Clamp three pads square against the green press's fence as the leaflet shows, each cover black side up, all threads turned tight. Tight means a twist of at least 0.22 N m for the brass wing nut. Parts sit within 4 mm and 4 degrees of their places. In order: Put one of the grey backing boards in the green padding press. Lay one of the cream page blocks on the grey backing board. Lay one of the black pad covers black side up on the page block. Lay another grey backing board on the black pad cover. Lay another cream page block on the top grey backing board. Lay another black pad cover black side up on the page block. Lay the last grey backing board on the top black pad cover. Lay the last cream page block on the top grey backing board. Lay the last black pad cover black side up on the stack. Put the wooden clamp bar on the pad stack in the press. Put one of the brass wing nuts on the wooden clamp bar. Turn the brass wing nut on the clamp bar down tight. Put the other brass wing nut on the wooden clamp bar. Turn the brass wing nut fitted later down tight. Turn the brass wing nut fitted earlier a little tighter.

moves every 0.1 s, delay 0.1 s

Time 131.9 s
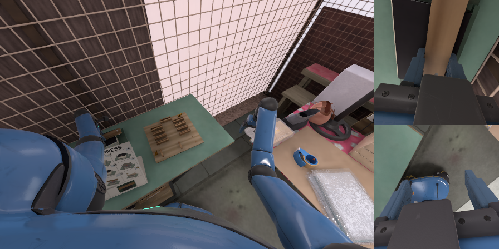C554 R595675362500600500597500476094e573637287 L359706372499600500448500586039e408624313

hold
hold
L500499500
hold
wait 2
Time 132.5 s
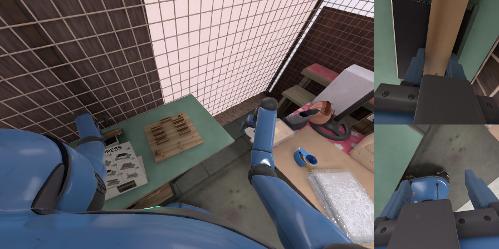C554 R595675362500600500597500476094e574637287 L360706372499600500448499586039e409625313

L500500500500500500517
hold
hold
hold
hold
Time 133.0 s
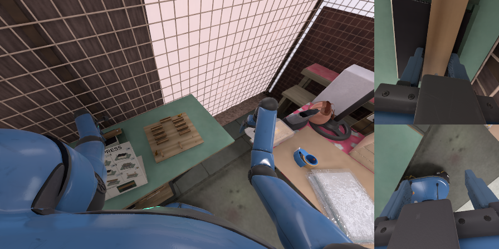C554 R595675362500600500597500476094e573637287 L360706372499600500448499586053e409624313

hold
L500498499
L500493499
L500487500
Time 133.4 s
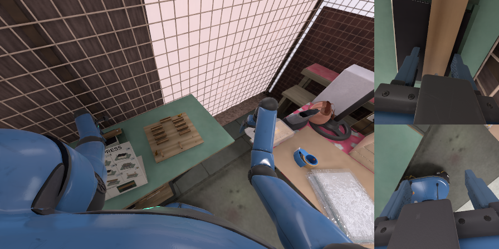C554 R595675362500600500597500476094e574637287 L360705372499600500448500586056e409625313

L502477501500502500500
L507470505500506500500
L518476515500514500500
L530488524499522500500
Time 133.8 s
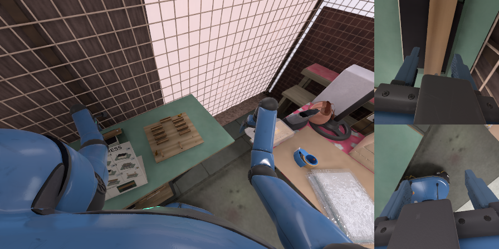C554 R595675362500600500597500476094e574637287 L361696373499600500452499588056e411628311

L537496530499528500500
L541499532499531500500
L543500529499531500500
L544499524500531499500
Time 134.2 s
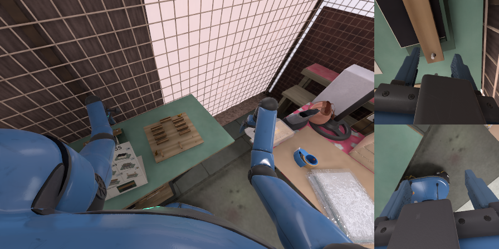C554 R595675361500600500597500476094e573637287 L379693387498600499496500600056e418626317

L546499518500532499500
L548500513500532499500
L550500507500531499500
L551500503500531500500
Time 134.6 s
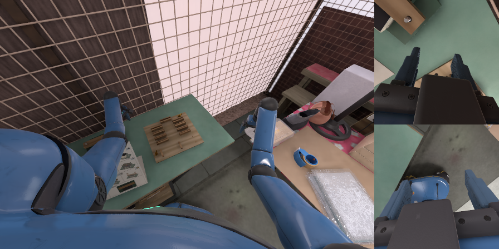C554 R595675362500600500597500476094e574637287 L400693395499600500544501590056e428628321

L550500501500530500500
L546500499500527499500
L533500499500519499500
L520500499499512499500
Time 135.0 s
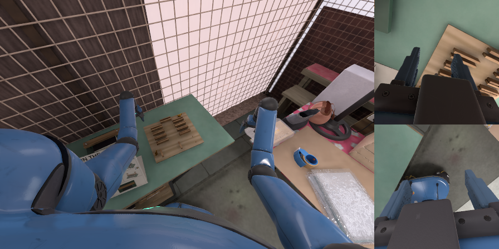C554 R595675362500600500597500476094e573637287 L421693395499600500578501563056e438634317

L509499500
L502500500500501500500
hold
hold
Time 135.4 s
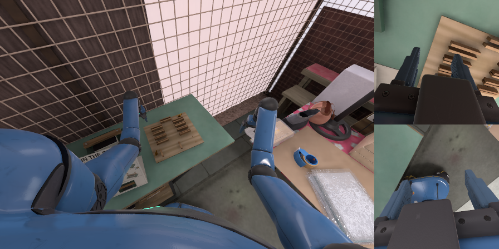C554 R595675362500600500597500476094e574637287 L424693395499600500582501557056e441635317

hold
B503497500
B507493500
B511489500
B515485500
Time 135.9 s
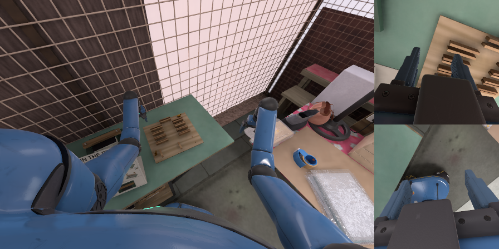C554 R595675362500600500597500476094e575637288 L425693395500600500582500557056e442635318

B519481500
B522478500
B525475500
B527473500
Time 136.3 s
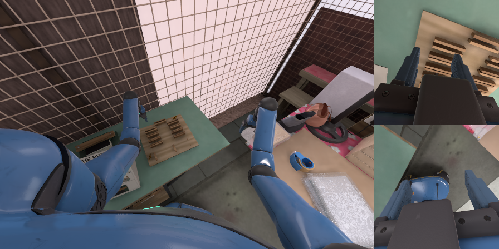C554 R595675362500600500597500476094e574637287 L424693395500600500582501557056e441635317

B529471500
B531469500
B532468500
B532468500
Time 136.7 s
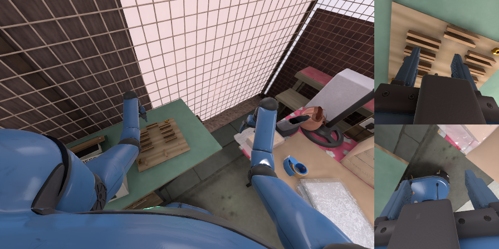C554 R595675362500600500597500476094e574637288 L424693395500600500582501557056e441635317

B531468500
B530470500
B529471500
B527473500
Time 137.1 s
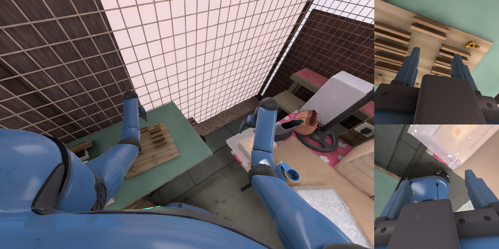C554 R595675361500600500597500476094e573637287 L424693395499600500582501557056e441635317

B524476500
B521479500
B518482500
B514486500
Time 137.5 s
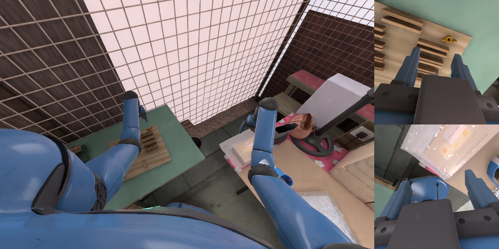C554 R595675361500600500597500476094e573637287 L424693395499600499582501557056e440635316

B510490500
B506494500
hold
hold
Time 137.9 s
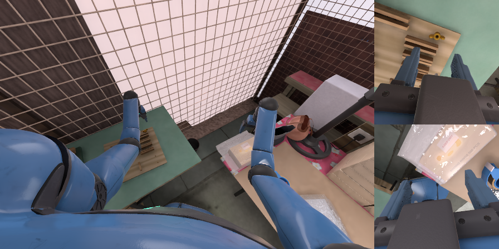C554 R595675361500600500597500476094e573637287 L424693395499600499582501557056e440635317

L497513501
L496526503501500499500
L498529503
L500526501
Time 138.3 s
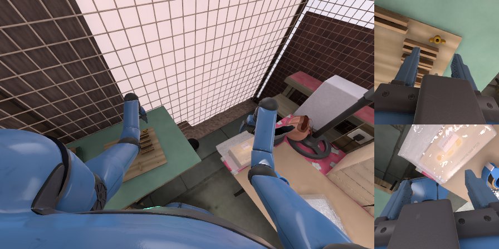C554 R595675362500600500597500476094e574637288 L424699396500600500582500557056e441634318

L501519500
L500511500
L499504500
L499501499
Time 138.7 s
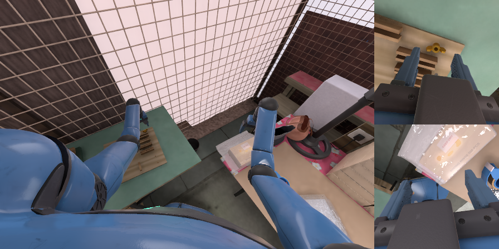C554 R595675361500600500597500476094e573637287 L423708396500600500582500557056e440633319

hold
hold
hold
hold
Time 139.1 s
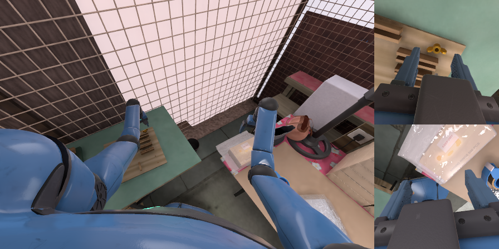C554 R595675362500600500597500476094e573637287 L423708396500600500582500557056e440633319

L502506498500497500500
L504514497499495500500
L503517498499496500500
L501517500
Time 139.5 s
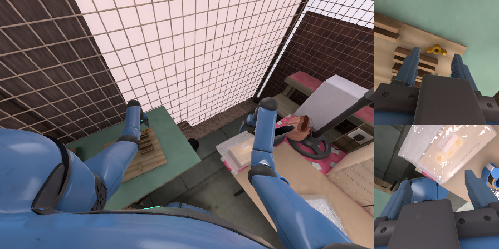C554 R595675362500600500597500476094e574637287 L424712395500600500580500560056e440633320

L500514499
L500508500
L500503500
hold
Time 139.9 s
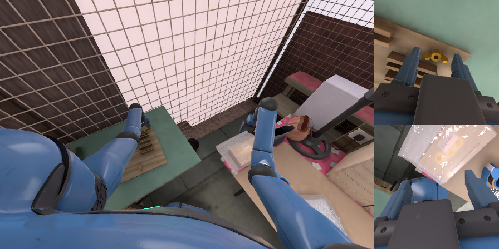C554 R595675361500600500597500476094e573637287 L424718395500600499579500561056e440630322

L500500499
L500500500500500500460
L500500500500500500460
L500500500500500500460
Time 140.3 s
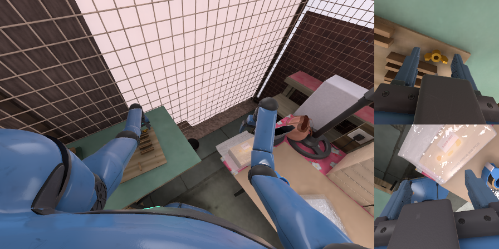C554 R595675362500600500597500476094e573637287 L424718395500600499579500561056e440630323

hold
hold
L500499500500500500460
L500499500500500500490
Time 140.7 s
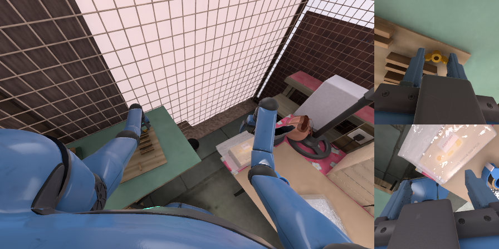C554 R595675362500600500597500476094e573637287 L424718395500600499579500561041e440630323

L500499500500500500490
L500499499500500500490
hold
L500500500
L500500500
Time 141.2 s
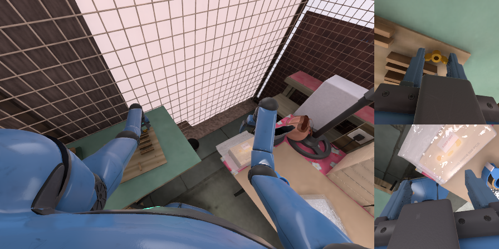C554 R595675362500600500597500476094e573637287 L424718395500600499579500561040e440630322

hold
hold
hold
L500493500
L500485500
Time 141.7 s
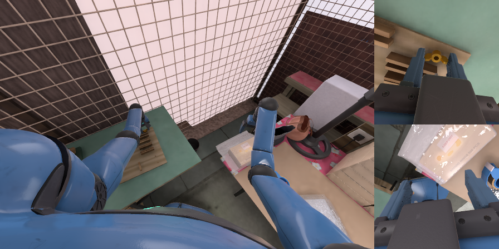C554 R595675362500600500597500476094e573637287 L424718395500600499579500561040e440630323

L500475499
L500465499
L500459499500500500500
L498458499
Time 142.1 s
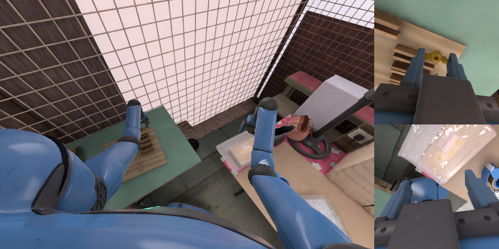C554 R595675362500600500597500476094e574637287 L424707395500600500579500561040e441634318

L487467495500497500500
L473478490499493500500
L460488485499490500500
L452494483500488500500
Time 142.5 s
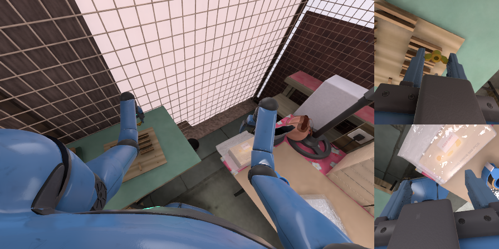C554 R595675362500600500597500476094e573637287 L418693393500600500576500565040e438636315

L450497481500487500500
L450496481500487500500
L450496481500488501500
L450496481500488501500
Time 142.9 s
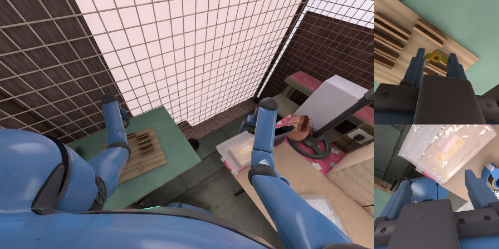C554 R595675362500600500597500476094e574637287 L397691385501600500562500579040e429636312

L450496482500487500500
L450497482500487500500
L452497482500488501500
L456497483500490501500
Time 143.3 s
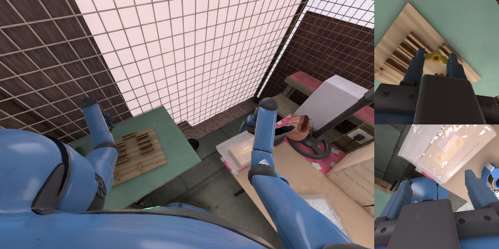C554 R595675362500600500597500476094e573637287 L374689377501600500545500589040e418633310

L468497487500492500500
L480497493501495500500
L491498497500498501500
hold
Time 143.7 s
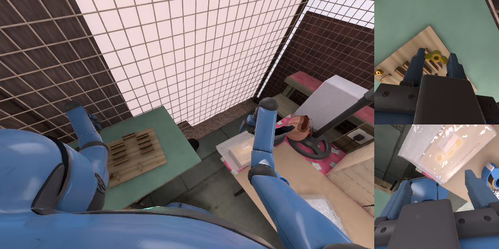C554 R595675362500600500597500476094e574637287 L360688371500600501534499594040e411629310

hold
hold
hold
B498502500
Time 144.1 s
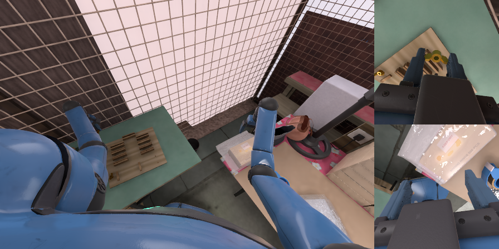C554 R595675362500600500597500476094e573637287 L359688371500600500534500594040e410628310

B494506500
L499500499 B490510500
B486514500
B482518500
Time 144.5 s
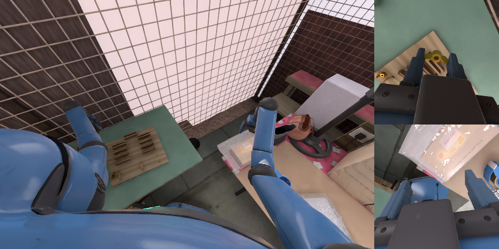C554 R594676361500600500597500476094e574637287 L358688371499600500534500594040e411628310

B478522500
B475526500
B472529500
B470530500
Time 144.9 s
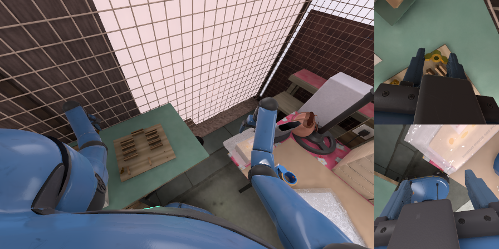C554 R595675361500600500597500476094e575637288 L359688371500600500534500594040e412628311

B468532500
B466534500
B464536499
B464537499
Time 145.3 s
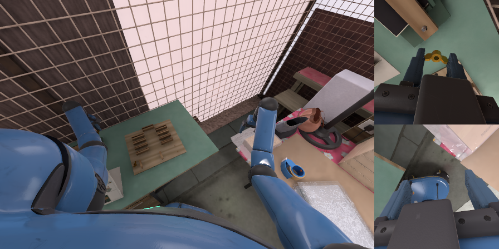C554 R595675361500600500597500476094e576637289 L359688371500600500534500594040e413628311

B464537500
B465536500
B465535500
B466534500
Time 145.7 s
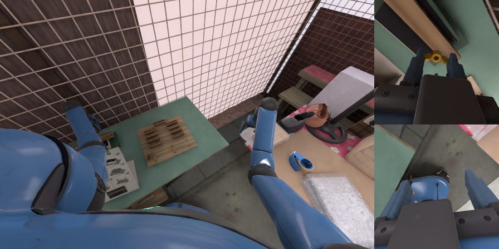C554 R595675362500600500597500476094e576637289 L359688371500600500534500594040e413628311

B468532500
B471529500
B473527500
B476524500
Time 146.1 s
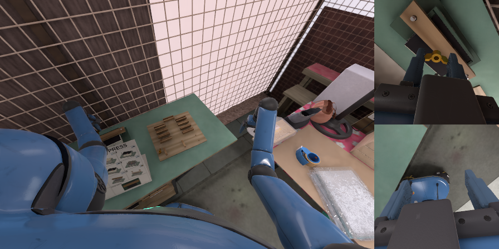C554 R595675362500600500597500476094e576637289 L359688371500600500534500594040e413628311

B480521500
B484517500
B487513500
B491509500
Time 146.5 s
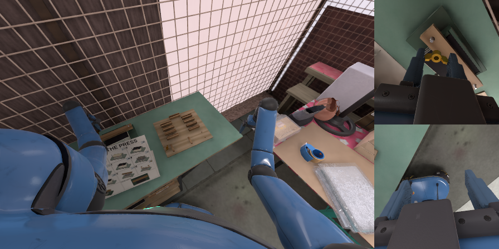C554 R595675362500600500597500476094e575637288 L359688371500600500534500594040e412628310

B495505500
hold
hold
hold
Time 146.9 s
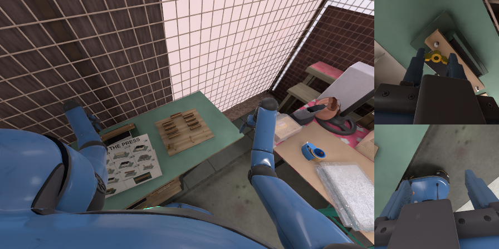C554 R595675362500600500597500476094e574637288 L359688371500600500534500594040e411628310

hold
hold
hold
L500501499
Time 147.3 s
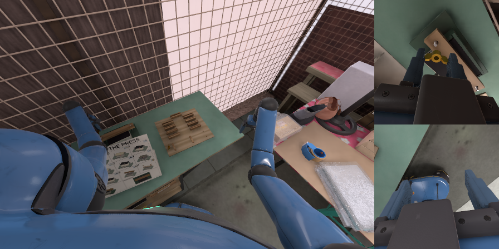C554 R595675362500600500597500476094e574637287 L359688371500600500534500594040e411628310

L500503500
L500505500
L500504499
L500505498
